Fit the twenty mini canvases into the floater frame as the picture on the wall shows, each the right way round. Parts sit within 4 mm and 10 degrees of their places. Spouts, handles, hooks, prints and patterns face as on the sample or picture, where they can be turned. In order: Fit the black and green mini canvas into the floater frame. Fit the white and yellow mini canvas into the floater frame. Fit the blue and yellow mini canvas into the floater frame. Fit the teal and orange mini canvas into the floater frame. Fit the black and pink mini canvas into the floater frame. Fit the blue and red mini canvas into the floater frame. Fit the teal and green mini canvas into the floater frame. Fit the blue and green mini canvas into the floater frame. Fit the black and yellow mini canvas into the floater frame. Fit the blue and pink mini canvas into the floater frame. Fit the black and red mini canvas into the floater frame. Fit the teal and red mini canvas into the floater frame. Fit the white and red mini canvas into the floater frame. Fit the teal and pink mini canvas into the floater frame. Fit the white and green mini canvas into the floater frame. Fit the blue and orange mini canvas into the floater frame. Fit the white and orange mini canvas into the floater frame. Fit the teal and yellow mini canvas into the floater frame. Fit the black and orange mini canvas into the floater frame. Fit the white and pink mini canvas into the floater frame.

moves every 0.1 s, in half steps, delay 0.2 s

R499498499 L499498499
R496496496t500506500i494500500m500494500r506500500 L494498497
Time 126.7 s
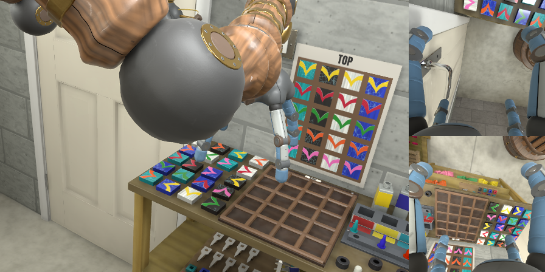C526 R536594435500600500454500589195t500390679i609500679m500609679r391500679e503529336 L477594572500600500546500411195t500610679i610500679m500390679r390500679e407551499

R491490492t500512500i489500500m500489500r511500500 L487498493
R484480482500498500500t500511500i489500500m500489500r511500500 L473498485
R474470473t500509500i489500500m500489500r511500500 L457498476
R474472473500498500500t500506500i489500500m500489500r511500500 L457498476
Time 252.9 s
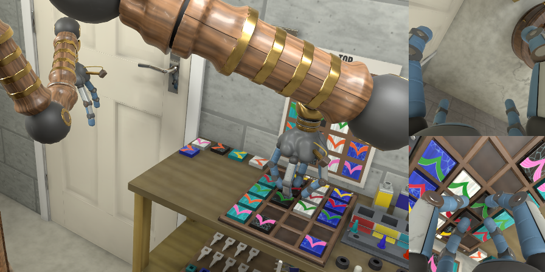C526 R574648492500600500414500550048t500466679i534500678m500534679r466500678e574551393 L400651582500600500580500440195t500610679i610500679m500390679r390500679e415616485

R409498574e486514585
R409498574e480516588
R409498574e476516587
R409498574e472514589
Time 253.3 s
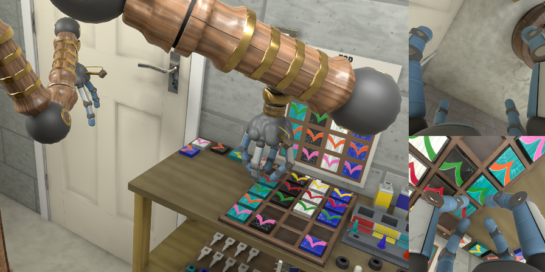C526 R553648511500600499414500550048t500466679i534500678m500534679r466500678e572554411 L400651582500600500580500440195t500610679i610500679m500390679r390500679e415616485

R410498572e468512590
R412500574e463512589
R410498575e459510590
R409498574e453508591
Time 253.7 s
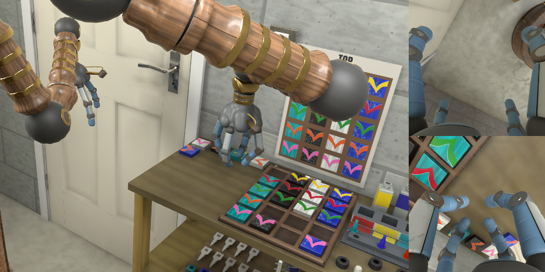C526 R536648525500600499414501550048t500466679i534500678m500534679r466500678e565557431 L400651582500600500580500440195t500610679i610500679m500390679r390500679e415616485

R410504572e446510589
R415512571e440512584
R427524558e444514568
R446530543
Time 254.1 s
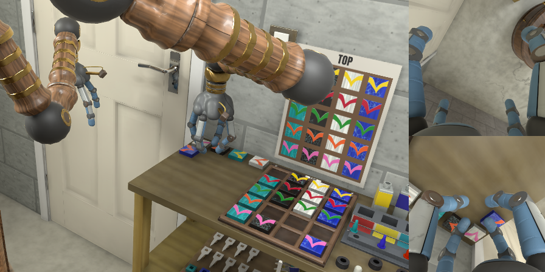C526 R514650544500600499414501550048t500466679i534500678m500534679r466500678e554559450 L400651582500600500580500440195t500610679i610500679m500390679r390500679e415616485

R468526525
R486518509
R497508500
hold
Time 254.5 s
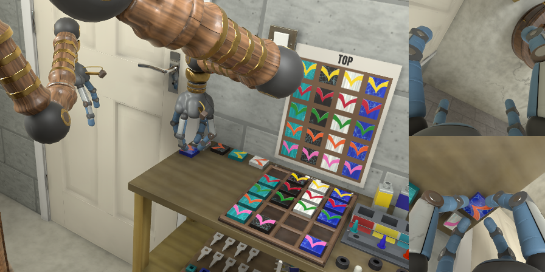C526 R506655551500600499414501550048t500466679i534500678m500534679r466500678e546561458 L400651582500600500580500440195t500610679i610500679m500390679r390500679e415616485

hold
hold
hold
hold
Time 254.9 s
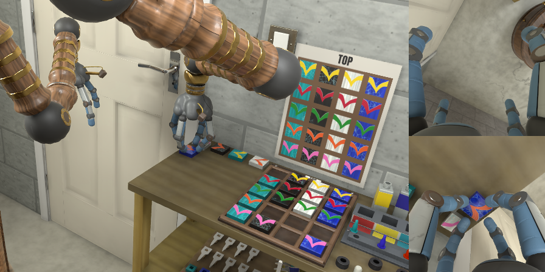C526 R506656551500600500414500550048t500466679i534500678m500534679r466500678e546562458 L400651582500600500580500440195t500610679i610500679m500390679r390500679e415616485

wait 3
R499506499t500505500i496500500m500495500r504500500
R494512500
R494508500t500505500m500495500r504500500
Rt500505500i496500500m500495500r504500500
R499500499i496500500m500496500r499500500
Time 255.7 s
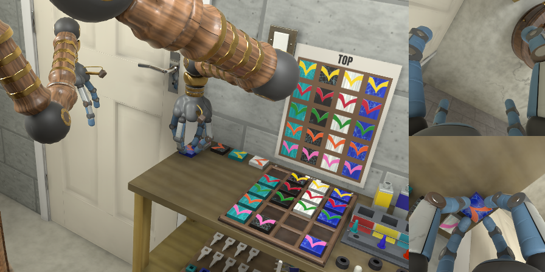C526 R505657551500600499414500550040t500471679i530500678m500530679r470500679e546562458 L400651582500600500580500440195t500610679i610500679m500390679r390500679e415616485

Ri496500500m500499500
Rt500504498i496500498m500494497r505500498
Rt500506497i492500496m500489495r511500496
R500496497t500506497i491500496m500489495r512500496
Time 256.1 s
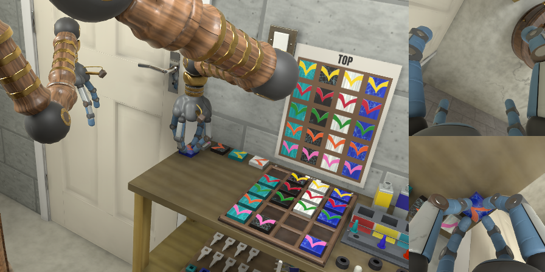C526 R505657551500600499414500550033t500475678i527500679m500527679r470500678e546562458 L400651582500600500580500440195t500610679i610500679m500390679r390500679e415616485

R500486497t500507497i490500496m500489496r511500496
R505474491500504500500i489500495m500488495r512500495
R514464483500508500500t500509496i488500494m500487494r513500494
R533460465500516500500i487500493m500486493r514500493e536484468
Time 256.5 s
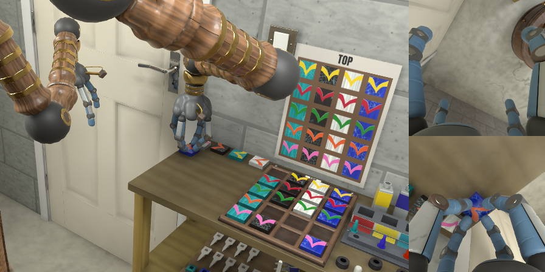C526 R506654550500600500415500552031t500475678i527500678m500525679r473500679e547561458 L400651582500600500580500440195t500610679i610500679m500390679r390500679e415616485

R549462447500524500500t500510495i485500493m500485492r516500493e546488448
R567472429500532500500e553498423
R581482414500540500500i486500493r515500493e552506406
R586490408499544501500m500486493r514500493e546512398
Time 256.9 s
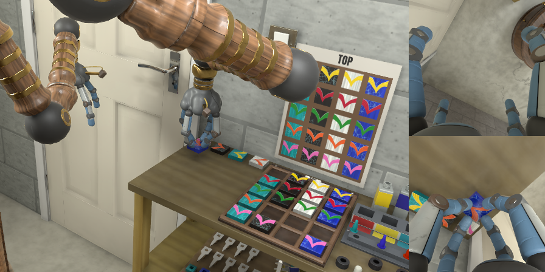C526 R516647540501600500424500565031t500475679i527500678m500525679r473500679e557559445 L400651582500600500580500440195t500610679i610500679m500390679r390500679e416616485

R586496408499544501500t500509496i487500494e538514398
R585500410499544501500i488500494m500487494r513500494e532512399
R586500411499542499500t500508496e525510400
R586500411499542499500m500488494r512500494e519508400
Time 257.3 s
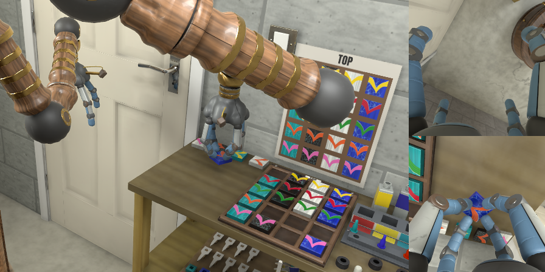C526 R535646520500600501450499587031t500475679i527500678m500525679r473500679e566562421 L400651582500600500580500440195t500610679i610500679m500390679r390500679e415616485

R585498410499544499500i489500495e514508401
R585498410497544500500t500507496m500489494r511500494e508506404
R583498411499542501500i490500495e504504408
R583500411500542500500e499504411
